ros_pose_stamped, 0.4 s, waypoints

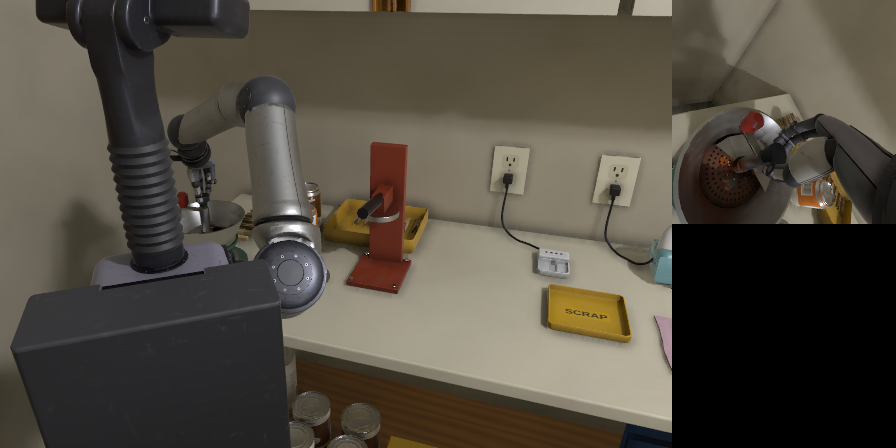R 611 -74 187, -1 0 -100, 95 -30 -1, 25, tips 13 19 105, 20 57 106, 5 56 105, -9 34 50. Base. Camera -572 -48 671, 86 -25 -44, -28 -96 -2
pose: {position: {x: 0.6109, y: -0.0735, z: 0.1870}, orientation: {x: -0.806, y: -0.592, z: 0.006, w: 0.001}}
gripper: {position: 0.0246}
thumb: {thumb_x: 0.0134, thumb_y: 0.0194, thumb_z: 0.1045}
index: {index_x: 0.0203, index_y: 0.0568, index_z: 0.1056}
middle: {middle_x: 0.0046, middle_y: 0.0564, middle_z: 0.1051}
ring: {ring_x: -0.0088, ring_y: 0.0343, ring_z: 0.0496}
base: {forward: 0.0000, left: 0.0000, turn_left: 0.000}

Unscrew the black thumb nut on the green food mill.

pose: {position: {x: 0.6108, y: -0.0739, z: 0.1880}, orientation: {x: -0.415, y: -0.910, z: 0.002, w: -0.002}}
gripper: {position: 0.0099}
thumb: {thumb_x: 0.0145, thumb_y: 0.0397, thumb_z: 0.0988}
index: {index_x: 0.0187, index_y: 0.0469, index_z: 0.1031}
middle: {middle_x: 0.0045, middle_y: 0.0484, middle_z: 0.1021}
ring: {ring_x: -0.0088, ring_y: 0.0348, ring_z: 0.0485}
